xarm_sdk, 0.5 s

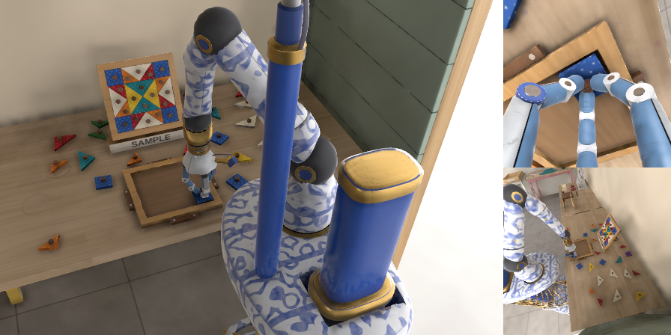R 343 164 40, -2 -2 -100, -51 86 0, 8, tips 0 -12 146, 11 6 147, -9 5 146. Base. Camera -702 492 1107, 68 -31 -67, -38 -92 4
arm.set_servo_cartesian([342.7, 163.7, 40.4, -179.8, -1.7, -149.6])
arm.set_gripper_position(48)
arm.move_thumb(0.0, -12.3, 146.2)
arm.move_index(11.3, 6.2, 146.7)
arm.move_middle(-9.4, 5.2, 146.2)
base.move(0.0, 0.0, 0.0)

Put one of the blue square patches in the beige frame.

arm.set_servo_cartesian([339.4, 161.2, 32.6, -179.8, -1.6, -149.6])
arm.set_gripper_position(0)
arm.move_thumb(0.0, -2.1, 141.3)
arm.move_index(-2.0, -3.6, 138.6)
arm.move_middle(2.8, -1.8, 138.9)
